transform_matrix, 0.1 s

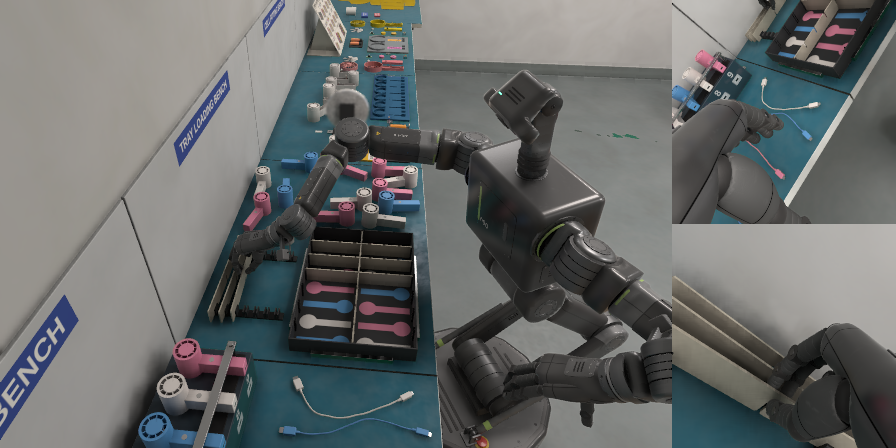R 700 -209 830, 25 -9 -96, 90 -33 27, 6, tips 15 36 124, 24 57 125, 6 57 125, -10 40 66, -21 39 60. L 277 440 1030, 0 0 -100, -62 78 0, 96, tips 15 12 123, 21 -106 124, 4 -106 125, -13 -107 122, -28 -104 102. Base. Camera 727 725 1736, -23 -74 -64, -96 29 0
right matrix: 0.345 0.904 0.253 0.700 0.939 -0.333 -0.093 -0.209 0.000 0.269 -0.963 0.830; gripper: 0.006; thumb: 0.015 0.036 0.124; index: 0.024 0.057 0.125; middle: 0.006 0.057 0.125; ring: -0.010 0.040 0.066; little: -0.021 0.039 0.060
left matrix: -0.782 -0.623 0.002 0.277 -0.623 0.782 -0.004 0.440 0.000 -0.004 -1.000 1.030; gripper: 0.096; thumb: 0.015 0.012 0.123; index: 0.021 -0.106 0.124; middle: 0.004 -0.106 0.125; ring: -0.013 -0.107 0.122; little: -0.028 -0.104 0.102
base: 0.000 0.000 0.000

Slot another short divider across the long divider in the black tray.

right matrix: 0.346 0.904 0.252 0.700 0.938 -0.333 -0.093 -0.209 0.000 0.268 -0.963 0.829; gripper: 0.000; thumb: 0.015 0.040 0.124; index: 0.024 0.052 0.125; middle: 0.006 0.052 0.125
left matrix: -0.782 -0.623 0.002 0.277 -0.623 0.782 -0.004 0.441 0.001 -0.005 -1.000 1.030
